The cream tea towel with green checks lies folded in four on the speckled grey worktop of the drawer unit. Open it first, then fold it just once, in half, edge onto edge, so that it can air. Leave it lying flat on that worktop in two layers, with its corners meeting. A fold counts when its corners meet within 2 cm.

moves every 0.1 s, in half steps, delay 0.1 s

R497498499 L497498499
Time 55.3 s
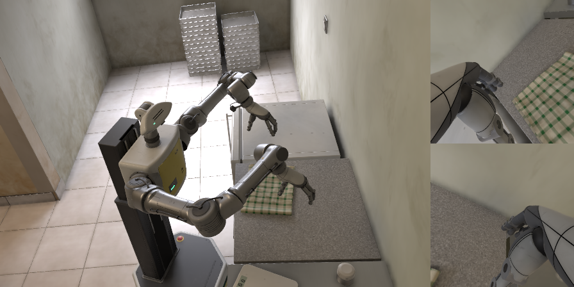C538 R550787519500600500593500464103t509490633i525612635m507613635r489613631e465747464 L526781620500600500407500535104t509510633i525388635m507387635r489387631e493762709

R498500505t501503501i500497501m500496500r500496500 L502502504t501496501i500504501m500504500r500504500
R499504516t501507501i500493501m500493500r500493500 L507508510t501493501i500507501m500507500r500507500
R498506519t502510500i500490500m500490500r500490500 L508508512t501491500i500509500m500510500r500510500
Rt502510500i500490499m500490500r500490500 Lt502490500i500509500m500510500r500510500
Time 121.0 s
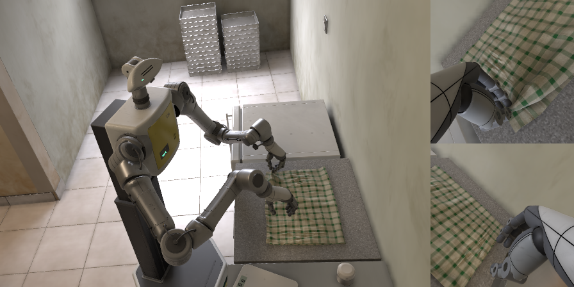C538 R533791503500600500599500511038t514524634i525578635m506578635r489578631e439760447 L537829605477597508409476534007t517461633i525438636m507437636r489435632e468811664

Lt499503501i500497500m500497500
hold
Lt500499500i500501500m500501500
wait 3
L490498502496494486500t500501500i500499500m500499500r500499500
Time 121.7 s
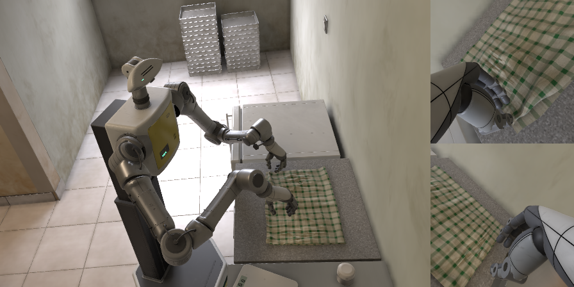C538 R533791503500600500599500511038t514524634i525578635m506578635r489578631e439760447 L538829605477597508409476534017t516466634i525433635m507432635r489432632e468811664

L483498506493488475500t499505500i500495500m500496500r500495500
L477500506490488469500m500495500
L476504505489490467500m500497500
L479512503490494469500
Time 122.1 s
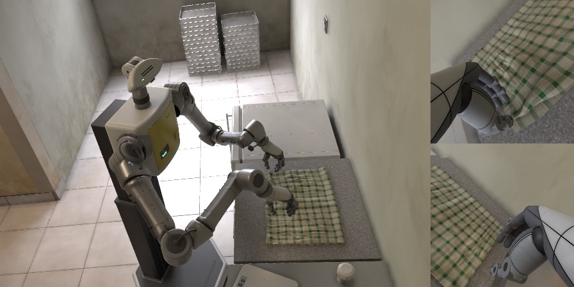C538 R533791503500600500599500511038t514524634i525578635m506578635r489578631e439760447 L536829606491600503405491529025t515470634i525429635m507429635r489428632e459814667

L483518501492498473500
L490522502495500480500
L494524501496500486500
L496520500
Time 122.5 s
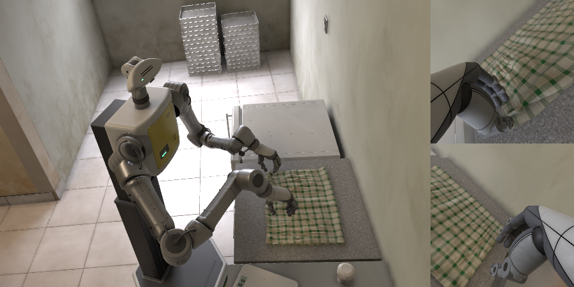C538 R533791503500600500599500511038t514524634i525578635m506578635r489578631e439760447 L534832606511599498404511526027t515471634i525428635m507428635r489427632e444816670

L496514502
L498508501
hold
hold
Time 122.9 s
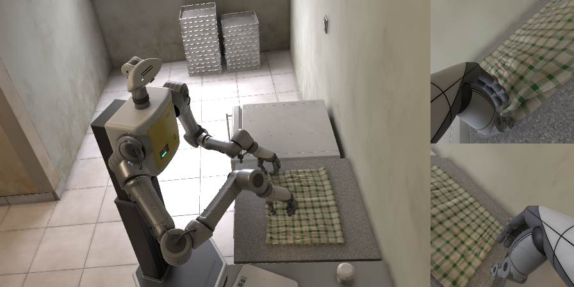C538 R533791503500600500599500511038t514524634i525578635m506578635r489578631e439760447 L533836606513599496404514526027t515471634i525428635m507428635r489427632e440817670

hold
Lt501496500i500503500m500503500r500504500
Lt501494500i500505500m500504500r500506500
L500496500m500504500r500506500
Lt501496500i500505500m500505500r500506500
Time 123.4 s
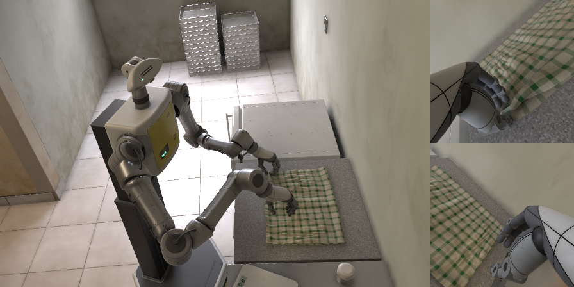C538 R533791503500600500599500511038t514524634i525578635m506578635r489578631e439760447 L533836606513599496404514526019t516467634i525431635m507431635r489432632e440817670

Lt501496500i500505500m500505500r500506500
Lt501496500i500505500m500505500r500506500
Lt501496500i500505500m500505500r500506500
Lt501496500i500505500m500505500r500506500
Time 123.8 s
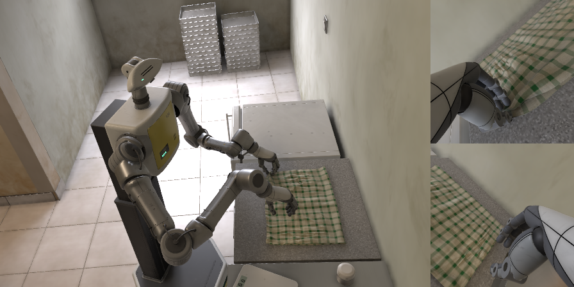C538 R533791503500600500599500511038t514524634i525578635m506578635r489578631e439760447 L534836606513599496404514526008t517462634i525437635m507437635r489440632e440817670

Lt501496500i500505500m500505500r500506499
Lt501496500i500505500m500505500r500506499
Lt501496500i500506500m500505500
Lt501495500i500506499m500505500
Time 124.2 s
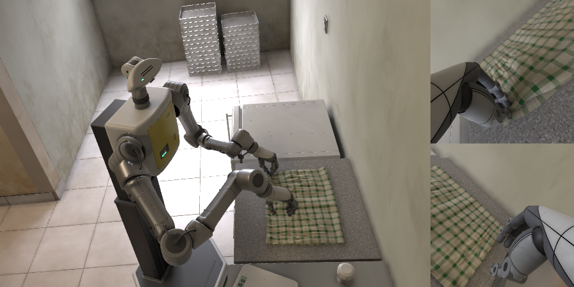C538 R533791503500600500599500511038t514524634i525578635m506578635r489578631e439760447 L534836606513599496404514526000t517458635i525443636m507443636r489447631e440817670

Lt501494500i499506499m500506500
Lt501496499i499503499m500502499
Lt502483494i497510496m499507496
Lt504470488i496516493m499510494
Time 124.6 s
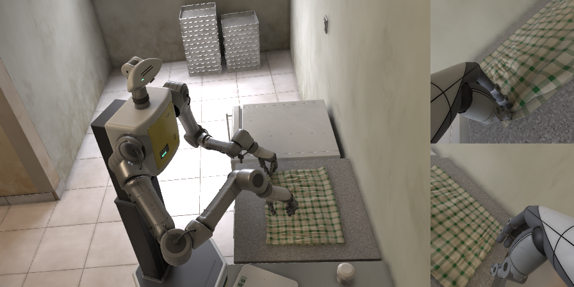C538 R533791503500600500599500511038t514524634i525578635m506578635r489578631e439760447 L534836606513599496404514526000t517459636i525446636m507445637r489449631e440817670

Lt505463483i494520491m499512494
Lt505463483i493517492
Lt505463483i492514493
L501498502t505464483i493516492
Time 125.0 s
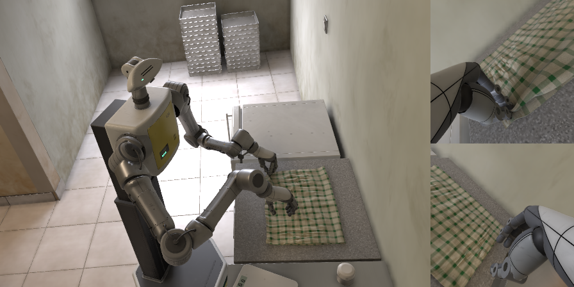C538 R533791503500600500599500511038t514524634i525578635m506578635r489578631e439760447 L534836606513599496404514526000t517458636i527449635m509446636r489449631e440817670

Lt505464483
L501498502t505464483
L502498499t505464483
L502496499t505464483
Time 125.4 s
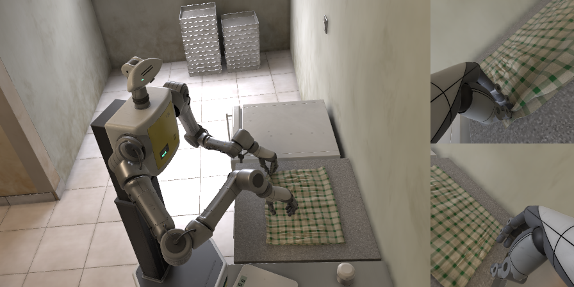C538 R533791503500600500599500511038t514524634i525578635m506578635r489578631e439760447 L534835606513599496404514526000t517458635i526448635m509445636r489449631e441817670

L502496499t505464483
L501496502t505464483
L501498502t505464483
L500498500t505464483
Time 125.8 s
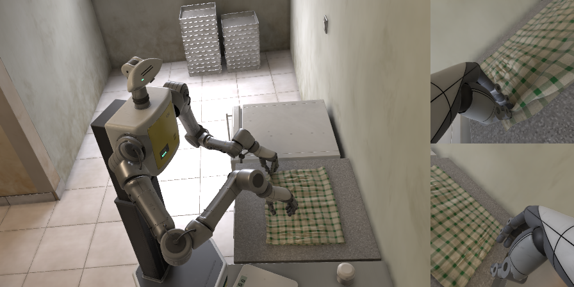C538 R533791503500600500599500511038t514524634i525578635m506578635r489578631e439760447 L535835606513599496404514526000t517458635i526448635m509445636r489449631e442817670

L500498500t505464483
L500498500t505464483
Lt505464483
L498498501t505464483
L500494500501500502500t505464483
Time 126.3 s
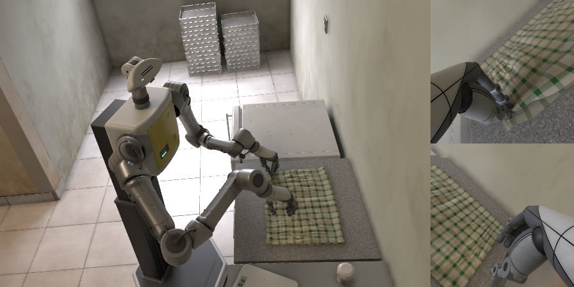C538 R533791503500600500599500511038t514524634i525578635m506578635r489578631e439760447 L535835606513599496404514526000t517458635i526448635m509445636r489449631e442817670

L504488498503500507500t505464483
L509480496504500514500t505464483
L515474495505500520500t505464483
L521470493506500523500t505464483e583486484
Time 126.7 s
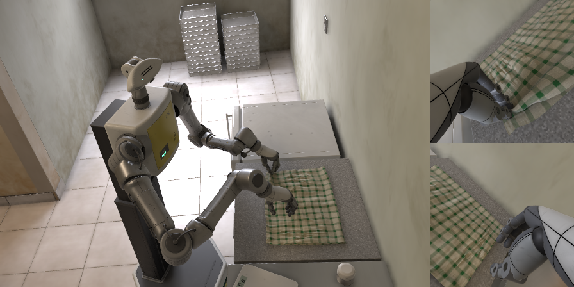C538 R533791503500600500599500511038t514524634i525578635m506578635r489578631e439760447 L536833605508600498404508526000t517457635i526448635m509445636r489449631e447816669

L526470490506500523500t505464483
L522476490506500517500t505464483
L509486496t505464483
L500492500501500502500t505464483
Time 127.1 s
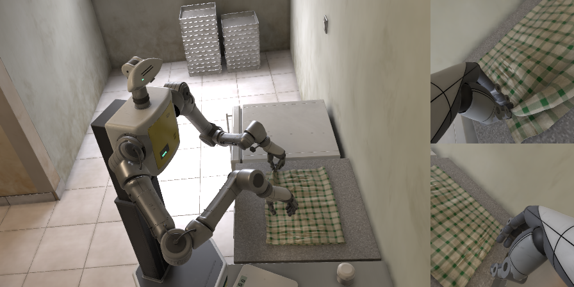C538 R533791503500600500599500511038t514524634i525578635m506578635r489578631e439760447 L541828604493600502404492526000t517457635i526447635m509445637r489449631e463813664

Lt505464483
Lt505464483
Lt505464483
L504496498t505464483
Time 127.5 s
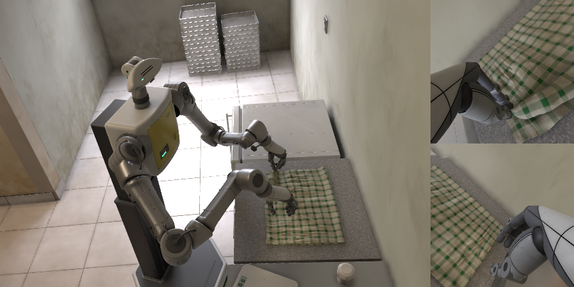C538 R532791503500600500599500511038t514524634i525578635m506578635r489578631e439760447 L541827604492600503404491526000t517457635i526447635m509445637r489449631e464813664

L518488492501500502500t505464483
L534482484502500504500t505464483
L544488480t505464483
L546500481t505464483
